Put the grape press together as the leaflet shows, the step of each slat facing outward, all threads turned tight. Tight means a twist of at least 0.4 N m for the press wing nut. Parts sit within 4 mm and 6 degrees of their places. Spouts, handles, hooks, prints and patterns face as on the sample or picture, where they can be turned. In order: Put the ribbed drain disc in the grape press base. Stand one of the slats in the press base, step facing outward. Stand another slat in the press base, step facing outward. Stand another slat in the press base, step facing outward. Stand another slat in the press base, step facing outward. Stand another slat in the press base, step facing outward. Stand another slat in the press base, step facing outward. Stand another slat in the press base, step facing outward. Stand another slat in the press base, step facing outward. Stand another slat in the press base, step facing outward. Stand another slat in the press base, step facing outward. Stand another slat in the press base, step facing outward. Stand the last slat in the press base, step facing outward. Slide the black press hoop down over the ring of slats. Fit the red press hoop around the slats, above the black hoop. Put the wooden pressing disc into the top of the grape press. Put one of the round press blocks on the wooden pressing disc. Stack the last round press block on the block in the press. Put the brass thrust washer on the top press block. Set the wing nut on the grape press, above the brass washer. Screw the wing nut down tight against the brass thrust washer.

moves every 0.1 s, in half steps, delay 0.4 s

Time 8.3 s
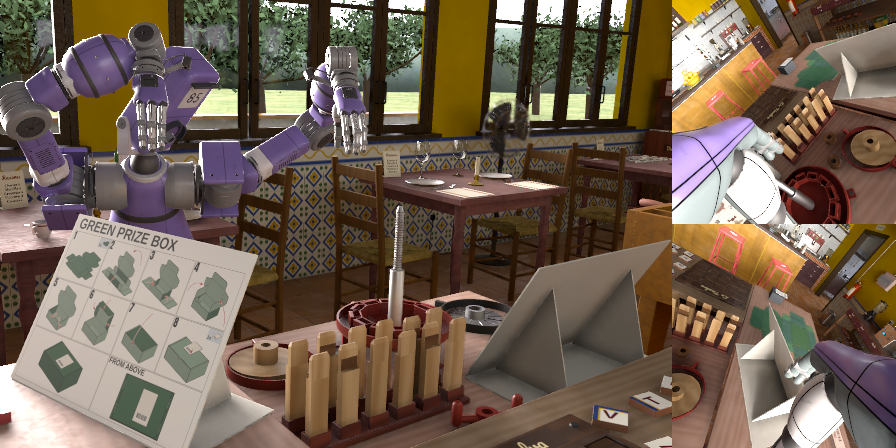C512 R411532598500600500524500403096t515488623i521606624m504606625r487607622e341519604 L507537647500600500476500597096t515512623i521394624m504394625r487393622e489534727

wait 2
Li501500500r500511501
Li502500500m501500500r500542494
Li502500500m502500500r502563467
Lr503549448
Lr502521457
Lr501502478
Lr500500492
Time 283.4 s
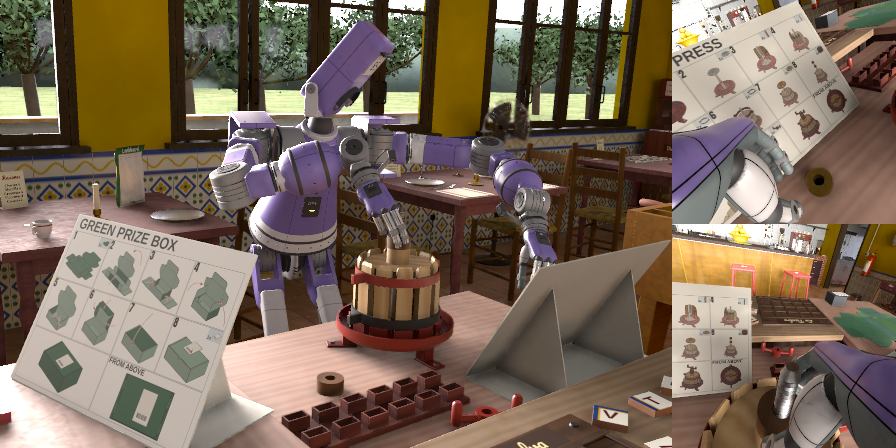C512 R538584618540591503508500400048t516513625i525577626m506576626r489543556e443561641 L618618637481598495477501597030t515476625i523431625m506431625r490460566e612551734

R427538444r500499505
R424556438r500499504e424524519
R428556438e432518520
R434558433r500500501e446520520
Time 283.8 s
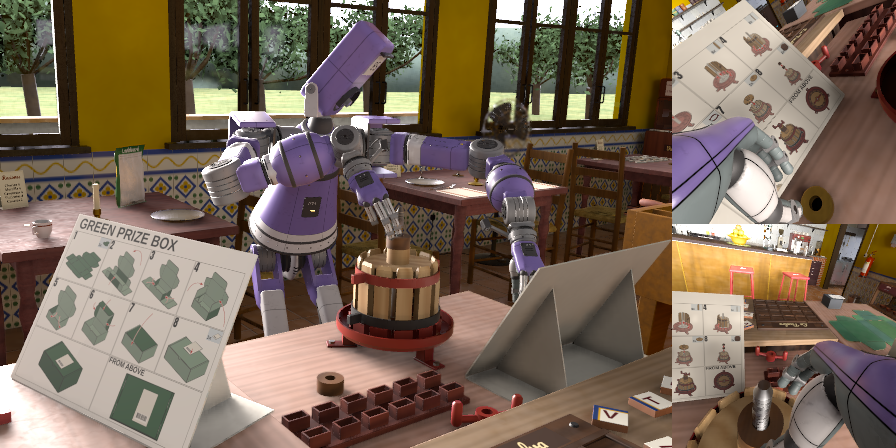C512 R532578615540591503508500400067t515505625i524587626m506587626r490542560e438559640 L612622626499600500491500600030t515476625i523431625m506431625r490460566e608550720

R443558429r500500501e464518515
R452560422
R464562416
R475560413
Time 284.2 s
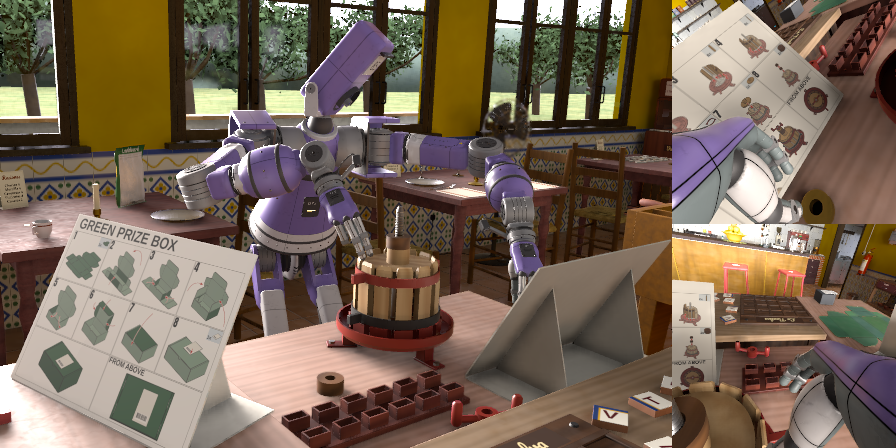C512 R515588602540591504508500400072t515503625i524590626m506590626r490540565e422563644 L611622625500600500492500600030t515476625i523431625m506431625r490460566e608550719

R485562411
R491562412
R494568416 L500502500
R496576434
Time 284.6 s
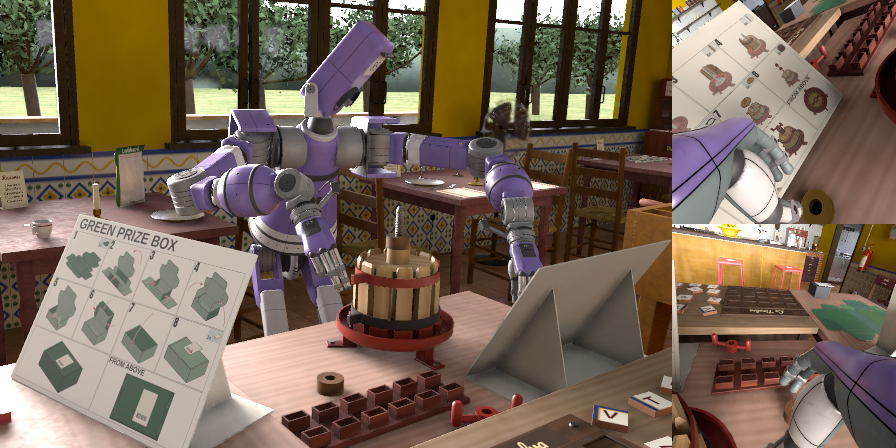C512 R505601585540591504509500400072t515503625i524590626m506590626r490540566e418567647 L611622625500600500492500600030t515476625i523431625m506431625r490460566e608550719

R499586452
R502572473
R503548492
R502526500
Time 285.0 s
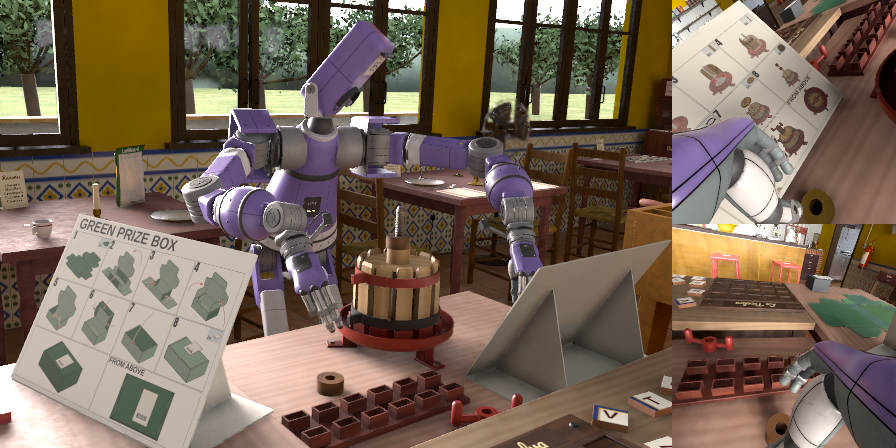C512 R501615566540591504509501400072t515503625i524590626m506590626r490540566e429571645 L611622625500600500492500600030t515476625i523431625m506431625r490460566e608550719

R502508500
hold
hold
hold
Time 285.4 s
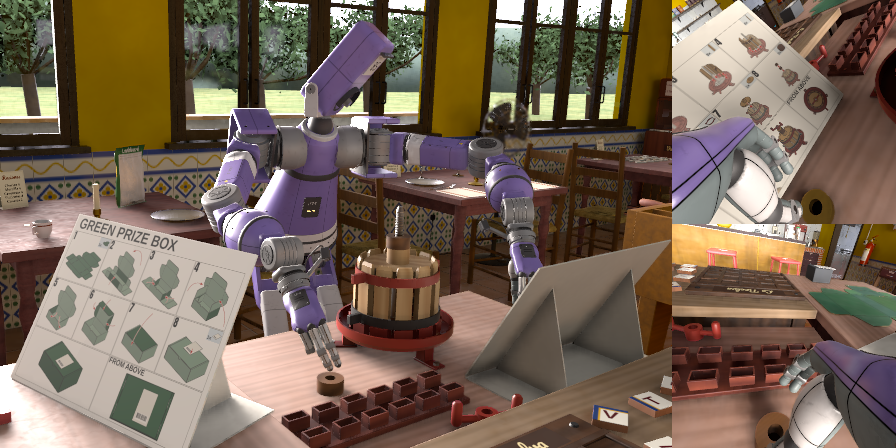C512 R501629560540591504509500400072t515503625i524590626m506590626r490540566e439576645 L611622625500600500492500600030t515476625i523431625m506431625r490460566e608550719

hold
hold
R502498500
hold
